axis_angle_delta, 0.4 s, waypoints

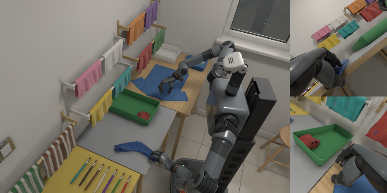R 389 -342 121, 0 26 -97, 100 -4 -1, 35, tips 17 21 123, 26 73 125, 6 73 125, -15 73 121. L 408 167 3, 66 -37 -66, -57 32 -75, 32, tips 17 -22 124, 26 -70 125, 6 -71 125, -15 -70 121. Base. Camera 465 1039 1346, 4 -73 -68, -99 -12 7

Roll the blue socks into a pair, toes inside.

right position: 0.0 0.0 0.0; gripper: 3.6; thumb: 0.0 0.0 0.0; index: 0.0 0.0 0.0; middle: 0.0 -0.1 0.0; ring: 0.0 -0.1 0.0
left position: 0.2 -0.1 0.6; gripper: 1.4; thumb: 0.1 -1.7 -0.3; index: -0.1 1.1 -0.2; middle: 0.0 0.9 -0.1; ring: 0.1 1.0 0.0
base: 0.0 0.0 0.0
